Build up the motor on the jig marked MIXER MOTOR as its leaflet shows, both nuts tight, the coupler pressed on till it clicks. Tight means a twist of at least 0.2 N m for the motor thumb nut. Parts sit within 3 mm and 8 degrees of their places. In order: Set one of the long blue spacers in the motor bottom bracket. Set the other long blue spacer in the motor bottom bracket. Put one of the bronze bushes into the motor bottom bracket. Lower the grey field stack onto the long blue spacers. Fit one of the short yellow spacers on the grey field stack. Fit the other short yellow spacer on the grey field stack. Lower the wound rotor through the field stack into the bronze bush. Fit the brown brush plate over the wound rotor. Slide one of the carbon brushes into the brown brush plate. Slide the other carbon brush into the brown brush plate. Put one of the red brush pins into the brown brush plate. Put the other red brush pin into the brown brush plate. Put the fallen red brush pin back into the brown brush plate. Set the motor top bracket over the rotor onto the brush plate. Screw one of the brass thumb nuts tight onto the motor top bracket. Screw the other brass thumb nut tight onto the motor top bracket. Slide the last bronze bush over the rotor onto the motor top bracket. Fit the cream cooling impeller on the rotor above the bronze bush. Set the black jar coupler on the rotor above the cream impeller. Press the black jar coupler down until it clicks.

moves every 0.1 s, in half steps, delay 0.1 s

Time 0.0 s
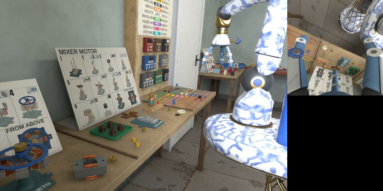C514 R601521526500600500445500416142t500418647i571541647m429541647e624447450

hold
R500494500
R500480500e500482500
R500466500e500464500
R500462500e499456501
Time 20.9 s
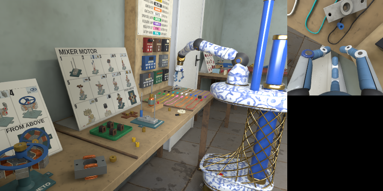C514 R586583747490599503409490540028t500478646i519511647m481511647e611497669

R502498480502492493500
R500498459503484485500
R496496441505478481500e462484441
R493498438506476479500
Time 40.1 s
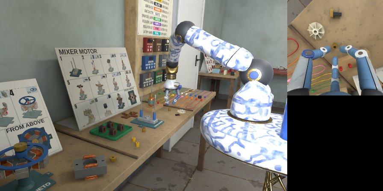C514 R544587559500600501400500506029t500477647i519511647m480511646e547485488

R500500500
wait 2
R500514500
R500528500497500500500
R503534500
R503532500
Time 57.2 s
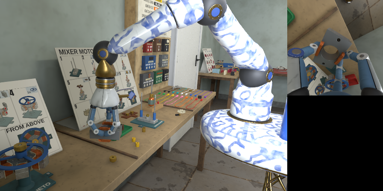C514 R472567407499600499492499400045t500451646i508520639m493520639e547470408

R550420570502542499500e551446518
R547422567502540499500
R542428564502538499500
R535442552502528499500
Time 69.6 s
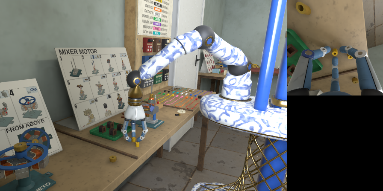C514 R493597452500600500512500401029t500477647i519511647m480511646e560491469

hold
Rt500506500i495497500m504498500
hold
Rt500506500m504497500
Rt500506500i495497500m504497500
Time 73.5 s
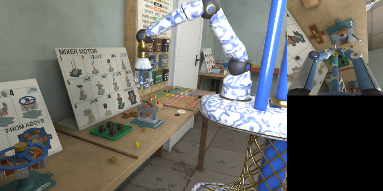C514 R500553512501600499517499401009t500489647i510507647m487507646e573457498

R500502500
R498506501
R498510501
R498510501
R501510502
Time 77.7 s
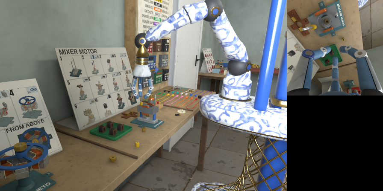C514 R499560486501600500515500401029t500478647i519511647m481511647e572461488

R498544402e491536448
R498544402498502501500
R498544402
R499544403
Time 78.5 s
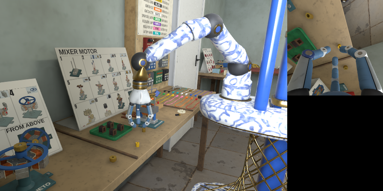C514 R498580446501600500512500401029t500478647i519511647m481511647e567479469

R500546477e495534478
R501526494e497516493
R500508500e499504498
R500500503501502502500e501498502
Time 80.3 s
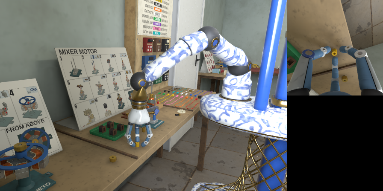C514 R498597441500600500512500401029t500478647i519511647m481511647e564492463

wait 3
Rt500506500i495497500m504497500
hold
Ri495497500m505497500
Rt500506500i494497500m505498500
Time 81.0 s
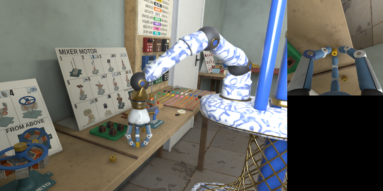C514 R498597441500600500512500401022t500482647i517509647m483509647e564492463

Rt500505500i494497500m505498500
Rt500506500i494497500m505497500
Ri496498499m503498500
Rt500504498i495497497m505497497
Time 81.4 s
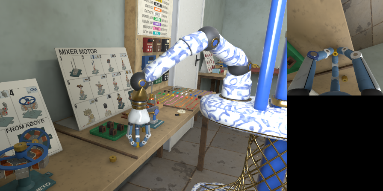C514 R498597441500600500512500401012t500487647i512507648m487508647e564492463

Rt500506496i491494494m509495494
Rt500509494i488493492m512493492
hold
Rt500508496
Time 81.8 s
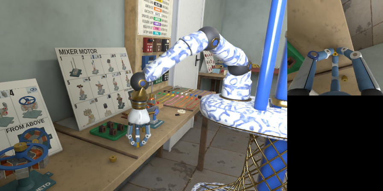C514 R498597441500600500512500401009t500488646i511505647m488507646e564492463

Ri489495494m511494494
hold
hold
R501476504500504500500
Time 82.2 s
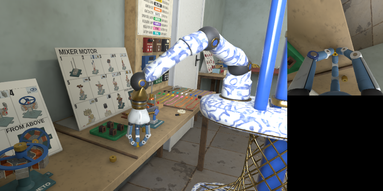C514 R498597441500600500512500401009t500488646i510505646m488507646e564492463

R503450510500508500500
R510434531500516500500
R517428553500526500500
R521430570499530498500e532432523
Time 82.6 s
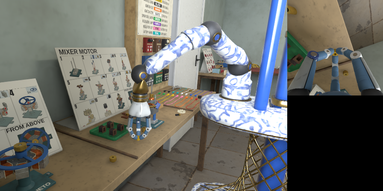C514 R499588444500600500506500400009t500488646i510505646m488507646e566485465

R526436579500530497500
R525440582502530499500i488496494m511493494
R525440585502530499500
R528440585500530497500
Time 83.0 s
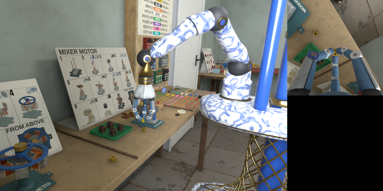C514 R504574459500600499484499401009t500488646i510505646m488507646e573470471

R526440587500532497500
R526440587502532499500
R526440587502532499500e535460534
R526440587502530499500e534464532
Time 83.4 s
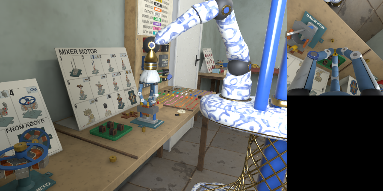C514 R509562477500600499462499408009t500488646i510506646m488507646e580459480

R527444584500530497500
R525456585500530497500
R523474579502526499500
R516502551502518499500
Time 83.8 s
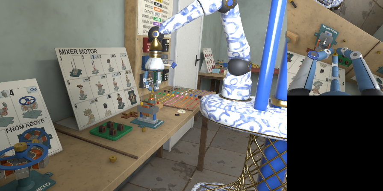C514 R514551493500600499445499417009t500488646i510506646m488507646e587451488

R508526522502510499500
R501524504502504499500
hold
R501500502
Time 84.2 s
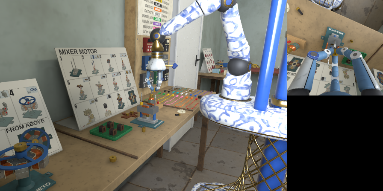C514 R517553502501600499435500424009t500488646i510506646m488507646e587451490

hold
hold
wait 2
R500502500
R500506500
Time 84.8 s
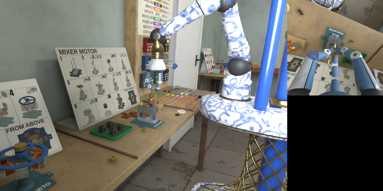C514 R517553502501600499435500424009t500488646i510506646m488507646e587451490

R502510499
R502510499
R501510502
R501510502
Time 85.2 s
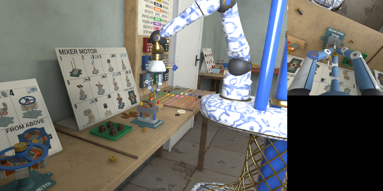C514 R518555502501600499435500424009t500488646i510506646m488507646e586451490

R500512500
R500512500
R500512500i489496494
R500510500
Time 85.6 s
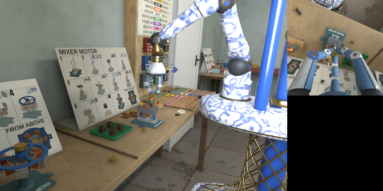C514 R518558502501600499435500424009t500488646i510506646m488507646e585452489

R500508500
Re498504491
hold
hold
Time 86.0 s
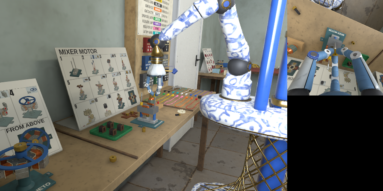C514 R518559502501600499435500424009t500488646i510506646m488507646e584453488

hold
R500516500
R500534500
R498550501
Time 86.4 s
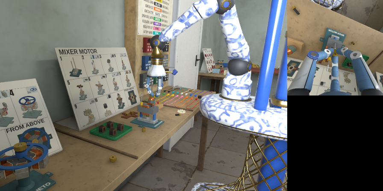C514 R518560502501600499435500424009t500488646i510506646m488507646e584453488

R500556500
R500550500
R500538500
R500520500t499508496i490496495m512494493
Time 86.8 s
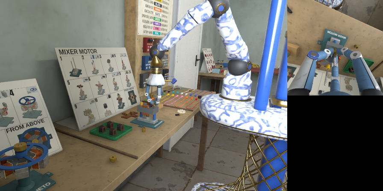C514 R518572502501600499435500424009t500488646i510506646m488507646e578457486

hold
hold
hold
Rt500504498i495498498m506497497
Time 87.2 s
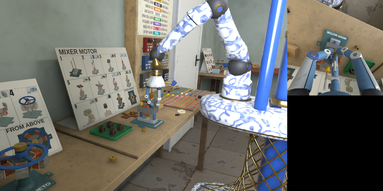C514 R518574502501600499435500424009t500488646i510506647m488507646e577458486

R500500500t500499500i499500500m500500501
Ri501501500m499500500
Rt500498500i501501500m499501500
Ri502501499m498501499
R500496500t500497500i502502500
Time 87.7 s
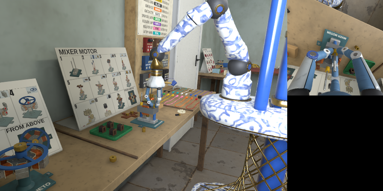C514 R518574502501600499435500424013t500486647i512506647m486507647e577458486

R500474500t500492500i508505500m493504500
R500444503t500488500i511507500m490506500
R501418507m492505500e539472510
R500404516i506503500
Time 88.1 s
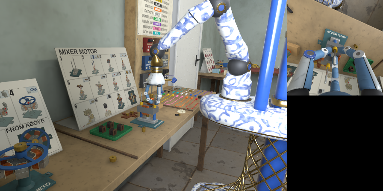C514 R518568502501600499435500424026t500479647i518510647m481511646e580456487

R498412542502498499500
R496430575502494499500
R495454599500494500500
R496474609500494500500
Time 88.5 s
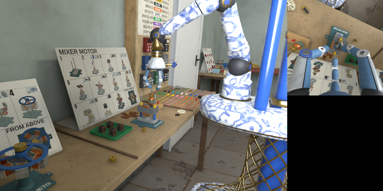C514 R517550511501600500437500423038t500473646i523513647m477513646e587450493

R495484612500494500500e477504532
R494488613503492500500
R494488610503492500500
R495490612501494502500
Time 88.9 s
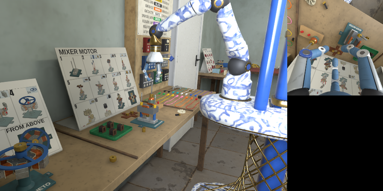C514 R516546534500600499441500420038t500473646i523513647m476513646e583450501

R496498606500494500500
R496510596503494500500
R496526565503496500500e468522524
R498534532501498502500e476518509
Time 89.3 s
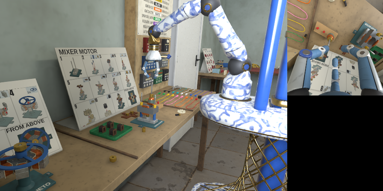C514 R516546557500600500445500417038t500473646i523513647m476513646e576453511

R500524510
hold
hold
hold
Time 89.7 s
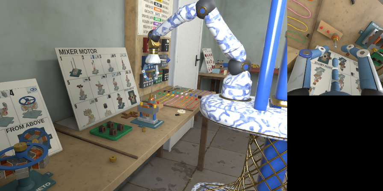C514 R515551561500600500445500416038t500473646i523513647m476513646e572456512

R500500500
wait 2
R500518500
R502536499
R500552500
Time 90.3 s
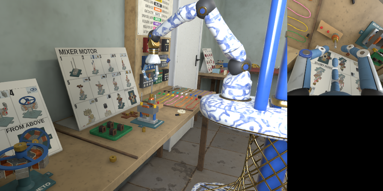C514 R515552561500600500445500416038t500473646i523513647m476513646e572456512

R500560500
R500564500
R502562499
R502556499e474524500
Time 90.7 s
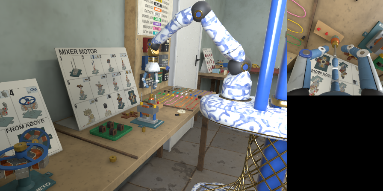C514 R515562561500600500445500416038t500473646i523513647m476513646e567460514

R500546500
R500534500
R501522502
R500510500
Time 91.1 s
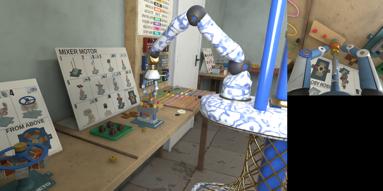C514 R515574561500600500445500416038t500473646i523513647m476513646e563464514

R500504500
hold
hold
Rt500502500i497499500m502499500
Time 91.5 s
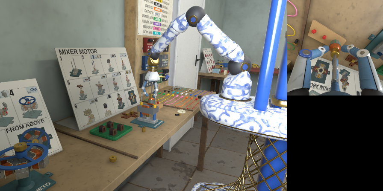C514 R515576561500600500445500416038t500473646i523513647m476513646e562465515

Rt500505500i496498500m504498500
Ri495498500
Rt500505500i496497500m504498500
Rt500505500i496497500m504498500
Rt500505500i496497500
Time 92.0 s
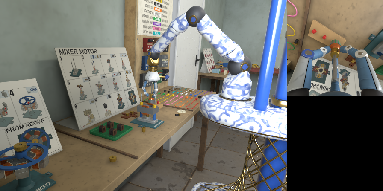C514 R515576561500600500445500416029t500478646i519511647m480512646e562465515

Rt500505500i495498500m504498500
Rt500505500i495498500m504498500
Rt500501500i498499499m501499500
Rt500507496i489493494m510494495
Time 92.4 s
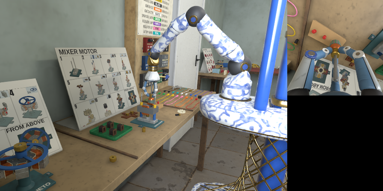C514 R515576561500600500445500416021t500483647i516509648m483510647e562465515

Rt500514492i481488488m518489489
Rt500519489i476486483m524486484
Ri477487484m523487485
hold
Rt500517491i478487485
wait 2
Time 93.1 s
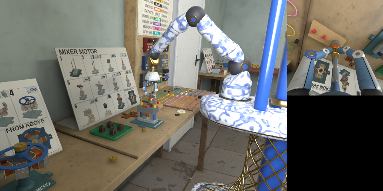C514 R515576561500600500445500416018t500484646i514508646m484509646e562465515

R500474500
R500450497
R499430483
R497422461500498500500
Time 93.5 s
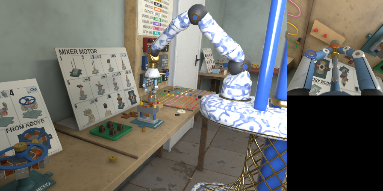C514 R515570560500600500445500416018t500484646i514508646m484509646e564463514

R494430438e538470461
R490442418499498498500
R490454408
R490458405500498500500
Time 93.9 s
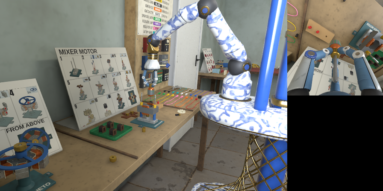C514 R513556546500600500447500416018t500484646i514508646m484509646e572456507

R491460407500498500500
R490460405e528488465
R489462406499498498500e524492466
R489464406499496498500e522494470
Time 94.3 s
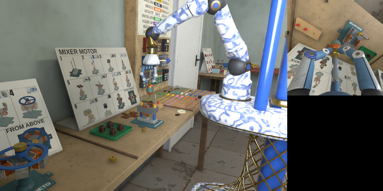C514 R511548526500600501447501415018t500484646i514508646m484509646e579452499

R491478412e516498472
R493496421498498501500
R495516450
R496528480
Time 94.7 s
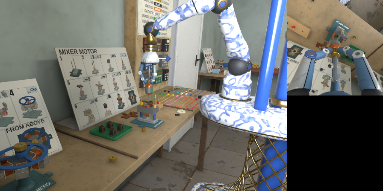C514 R509545508500600501449501414018t500484646i514508646m484509646e583452492

R499522498
R501506502
hold
hold
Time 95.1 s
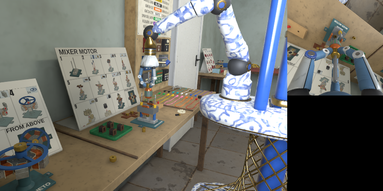C514 R509549507500600500449500414018t500484646i514508646m484509646e581453491

hold
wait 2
R502516499498500501500i477488486
R503534500
R503542500500500503500
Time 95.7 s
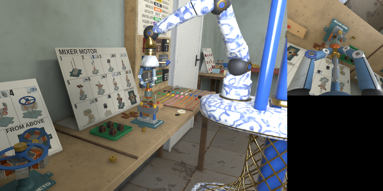C514 R509551507500600500449500414018t500484646i514508646m484509646e581453491

R502542499
R502538499
R500528500
R501514502e492508493
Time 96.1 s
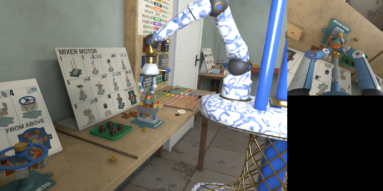C514 R509559507499600500449499414018t500484646i514508646m484509646e578456490

hold
hold
hold
R500496500
hold
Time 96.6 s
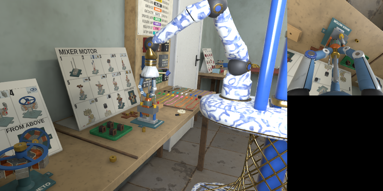C514 R509562507499600500449499414018t500484646i514508646m484509646e577457489

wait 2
R500498500
R500504500
R500508500497500500500
R501508502
R500506503
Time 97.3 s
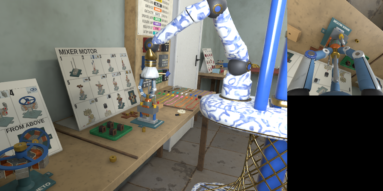C514 R509564507499600499449498414018t500484646i514508646m484509646e576457490

R500508500
R500508500
R502508499
R503508500
